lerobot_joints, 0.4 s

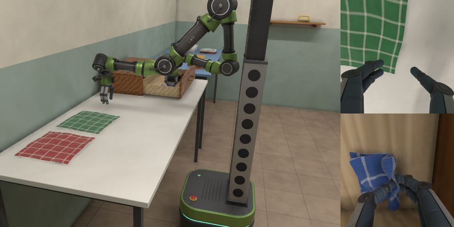R joints 19 -16 116 14 -60 158, 421 -311 50, 3 0 -100, -100 0 -3, 0, tips 0 -9 146, 12 5 147, -12 6 147. L joints 6 35 60 40 -97 88, 671 212 100, 1 0 -100, 0 -100 0, 57, tips 0 37 146, 12 -36 147, -12 -37 147. Torso joints 679. Base. Camera -18 1650 642, 20 -91 -37, -97 -23 3
{"right_j1.pos": 18.9, "right_j2.pos": -16.2, "right_j3.pos": 116.0, "right_j4.pos": 14.4, "right_j5.pos": -60.1, "right_j6.pos": 158.3, "right_grip.pos": 0, "right_thumb_x.pos": 0.0, "right_thumb_y.pos": -9.4, "right_thumb_z.pos": 145.5, "right_index_x.pos": 11.5, "right_index_y.pos": 4.9, "right_index_z.pos": 146.6, "right_middle_x.pos": -11.5, "right_middle_y.pos": 6.3, "right_middle_z.pos": 147.1, "left_j1.pos": 6.0, "left_j2.pos": 34.8, "left_j3.pos": 59.8, "left_j4.pos": 40.1, "left_j5.pos": -96.8, "left_j6.pos": 88.1, "left_grip.pos": 45, "left_thumb_x.pos": 0.0, "left_thumb_y.pos": 37.2, "left_thumb_z.pos": 145.6, "left_index_x.pos": 11.5, "left_index_y.pos": -36.3, "left_index_z.pos": 146.6, "left_middle_x.pos": -11.5, "left_middle_y.pos": -37.0, "left_middle_z.pos": 146.8, "t1.pos": 679.3, "forward.pos": 0.0, "left.pos": 0.0, "turn_left.pos": 0.0}

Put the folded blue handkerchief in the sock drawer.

{"right_j1.pos": 18.5, "right_j2.pos": -15.2, "right_j3.pos": 115.0, "right_j4.pos": 12.9, "right_j5.pos": -62.5, "right_j6.pos": 159.4, "right_grip.pos": 0, "right_thumb_x.pos": 0.0, "right_thumb_y.pos": -1.4, "right_thumb_z.pos": 141.5, "right_index_x.pos": 11.5, "right_index_y.pos": -0.1, "right_index_z.pos": 143.6, "right_middle_x.pos": -11.5, "right_middle_y.pos": 0.3, "right_middle_z.pos": 144.1, "left_j1.pos": 6.0, "left_j2.pos": 34.8, "left_j3.pos": 59.8, "left_j4.pos": 40.1, "left_j5.pos": -96.8, "left_j6.pos": 88.1, "left_grip.pos": 45, "left_thumb_x.pos": 0.0, "left_thumb_y.pos": 36.9, "left_thumb_z.pos": 145.5, "left_index_x.pos": 11.5, "left_index_y.pos": -35.8, "left_index_z.pos": 146.5, "left_middle_x.pos": -11.5, "left_middle_y.pos": -37.3, "left_middle_z.pos": 146.9, "t1.pos": 679.3, "forward.pos": -0.1, "left.pos": -0.1, "turn_left.pos": 0.0}
